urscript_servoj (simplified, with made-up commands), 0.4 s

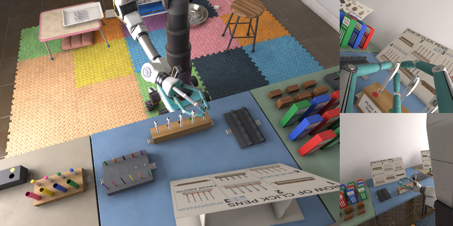R joints -29 1 -5 100 -38 24 124, 475 -129 883, 94 33 1, 33 -94 0, 21, tips 0 -18 199, 14 9 199, -14 9 200. Torso joints 447. Camera 827 -406 1556, -50 20 -84, 43 90 -4
servoj([-0.5068, 0.0125, -0.0888, 1.7392, -0.6671, 0.4242, 2.1590])
rq_move(224)
set_thumb([0.000, -0.018, 0.199])
set_index([0.014, 0.009, 0.199])
set_middle([-0.014, 0.009, 0.200])
set_torso([0.447])

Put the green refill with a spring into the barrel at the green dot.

servoj([-0.5248, 0.0159, -0.0854, 1.7550, -0.6660, 0.4279, 2.1604])
set_index([0.015, 0.009, 0.200])
set_middle([-0.014, 0.009, 0.199])
